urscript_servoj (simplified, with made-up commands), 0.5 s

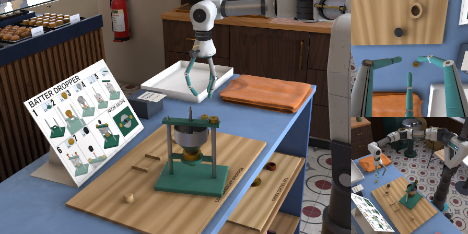R joints 81 43 -86 60 -94 85 -142, 649 -312 138, -1 1 -100, 93 -37 -1, 48, tips 0 -30 200, 26 15 199, -27 16 199. Torso joints 481. Base. Camera -232 905 765, 58 -69 -43, -78 -63 -5
servoj([1.4173, 0.7584, -1.4988, 1.0482, -1.6443, 1.4881, -2.4790])
rq_move(185)
set_thumb([0.000, -0.030, 0.200])
set_index([0.026, 0.015, 0.199])
set_middle([-0.027, 0.016, 0.199])
set_torso([0.481])
set_base([0.000, 0.000, 0.0000])

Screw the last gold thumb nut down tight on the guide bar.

servoj([1.3232, 0.6366, -1.4941, 0.6777, -1.6430, 1.3662, -2.8428])
rq_move(184)
set_index([0.027, 0.015, 0.199])
set_base([0.000, 0.000, -0.0001])
